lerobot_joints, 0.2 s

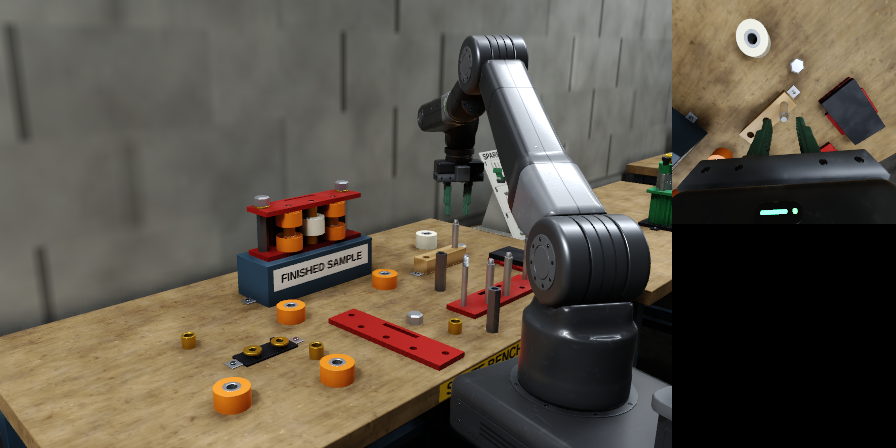R joints 22 63 39 0 78 4, 690 -319 131, 0 0 -100, -43 -90 0, 33. Torso joints 510. Base. Camera -455 660 504, 84 -47 -26, -49 -87 -1
{"j1.pos": 21.6, "j2.pos": 62.9, "j3.pos": 39.2, "j4.pos": 0.0, "j5.pos": 77.9, "j6.pos": 3.6, "grip.pos": 30, "t1.pos": 510.2, "forward.pos": 0.0, "left.pos": 0.0, "turn_left.pos": 0.0}

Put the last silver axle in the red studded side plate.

{"j1.pos": 21.6, "j2.pos": 63.4, "j3.pos": 39.5, "j4.pos": 0.0, "j5.pos": 77.0, "j6.pos": 3.6, "grip.pos": 30, "t1.pos": 510.2, "forward.pos": 0.0, "left.pos": 0.0, "turn_left.pos": 0.0}
